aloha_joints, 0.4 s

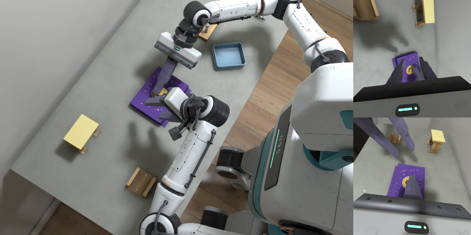R joints 48 58 -47 107 -82 64 -39, 483 -151 850, 19 68 -71, 96 -28 -1, 0. L joints 74 6 -72 111 44 -103 -17, 462 -68 904, 55 -16 -82, 78 -23 58, 50. Torso joints 269. Base. Camera 380 318 1940, 2 -34 -94, -95 -29 9
[1.296, 0.108, -1.261, 1.932, 0.770, -1.798, -0.290, 0.39, 0.835, 1.014, -0.827, 1.861, -1.426, 1.117, -0.679, 0.00, 0.269, 0.000, 0.000, 0.000]

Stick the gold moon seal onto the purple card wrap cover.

[1.307, 0.123, -1.263, 1.932, 0.787, -1.789, -0.291, 0.39, 0.801, 1.028, -0.867, 1.870, -1.437, 1.056, -0.704, 0.00, 0.270, 0.000, 0.000, 0.000]
